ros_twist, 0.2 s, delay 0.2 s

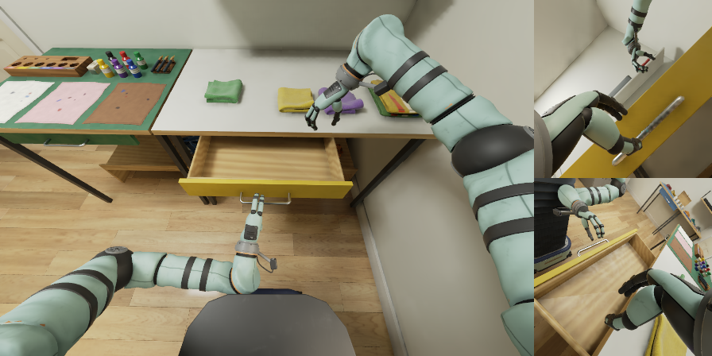R 630 -168 871, 0 -22 -98, -6 97 -22, 42, tips 13 14 105, 17 67 106, 4 72 105. L 442 23 718, 89 -12 -45, -44 7 -89, 45, tips 13 -11 104, 18 -68 106, 3 -68 105. Base. Head 0 41. Camera 218 0 1225, 54 0 -84, 0 -100 0

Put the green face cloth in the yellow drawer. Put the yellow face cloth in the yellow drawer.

right_twist: {linear: {x: 0.006, y: 0.025, z: 0.002}, angular: {x: 0.00, y: 0.00, z: 0.00}}
right_gripper: {position: 0.045}
right_thumb: {thumb_x: 0.000, thumb_y: 0.000, thumb_z: 0.000}
right_index: {index_x: 0.000, index_y: 0.000, index_z: 0.000}
right_middle: {middle_x: 0.000, middle_y: 0.000, middle_z: 0.000}
left_twist: {linear: {x: 0.003, y: 0.064, z: 0.092}, angular: {x: 0.08, y: 0.46, z: -0.28}}
left_gripper: {position: 0.045}
left_thumb: {thumb_x: 0.000, thumb_y: 0.000, thumb_z: 0.000}
left_index: {index_x: 0.000, index_y: 0.000, index_z: 0.000}
left_middle: {middle_x: 0.000, middle_y: 0.000, middle_z: 0.000}
cmd_vel: {linear: {x: 0.000, y: 0.000}, angular: {z: 0.00}}
head: {pan: 0.00, tilt: 0.00}
